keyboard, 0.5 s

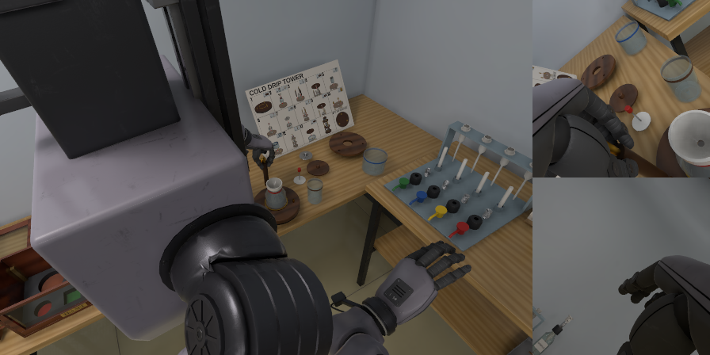R 266 586 314, 80 49 34, 35 -84 41, 96, tips 15 -12 123, 26 105 124, 5 106 125, -16 106 122, -40 102 103. L -79 754 865, -1 100 1, -87 0 -48, 10, tips 15 -35 124, 22 -60 125, 5 -60 125, -12 -43 56, -28 -40 51. Base. Camera 925, -7 69 72, 100 10 0

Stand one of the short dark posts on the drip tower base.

L> d2 f1 s2 x10 thumb 0 -1 -1 middle 0 -1 0
